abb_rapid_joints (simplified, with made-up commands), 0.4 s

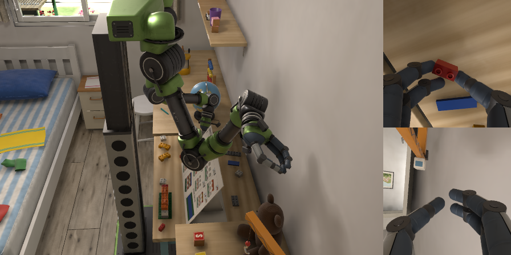R joints 35 17 137 -69 -86 -86, 384 -636 678, 41 -86 -30, 85 48 -20, 6, tips 0 -12 146, 12 11 147, -12 11 147. L joints 19 -12 87 27 -103 44, 317 251 62, 1 1 -100, -44 -90 -2, 17, tips 0 18 144, 12 -24 147, -12 -10 143. Torso joints 785. Base. Camera 73 -1266 1305, 9 79 -61, 100 -9 2
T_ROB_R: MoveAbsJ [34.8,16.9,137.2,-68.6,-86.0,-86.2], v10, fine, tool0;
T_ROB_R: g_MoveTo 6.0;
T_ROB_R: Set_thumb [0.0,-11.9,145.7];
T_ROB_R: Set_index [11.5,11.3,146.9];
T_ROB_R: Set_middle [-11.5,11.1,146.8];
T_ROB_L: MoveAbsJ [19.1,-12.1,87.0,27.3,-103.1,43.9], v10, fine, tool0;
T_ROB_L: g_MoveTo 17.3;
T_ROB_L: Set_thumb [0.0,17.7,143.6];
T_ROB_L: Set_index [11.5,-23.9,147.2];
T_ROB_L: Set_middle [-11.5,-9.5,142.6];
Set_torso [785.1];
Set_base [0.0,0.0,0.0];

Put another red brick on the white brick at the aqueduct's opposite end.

T_ROB_R: MoveAbsJ [34.7,17.0,137.1,-68.7,-86.0,-86.2], v10, fine, tool0;
T_ROB_R: g_MoveTo 5.9;
T_ROB_R: Set_thumb [0.0,-11.8,145.8];
T_ROB_R: Set_index [11.5,11.1,147.0];
T_ROB_R: Set_middle [-11.5,11.3,146.7];
T_ROB_L: MoveAbsJ [5.9,-22.2,96.1,12.7,-110.6,18.8], v300, fine, tool0;
T_ROB_L: g_MoveTo 2.9;
T_ROB_L: Set_thumb [0.0,8.7,141.6];
T_ROB_L: Set_index [11.5,-6.8,141.9];
T_ROB_L: Set_middle [-11.5,-9.4,142.7];
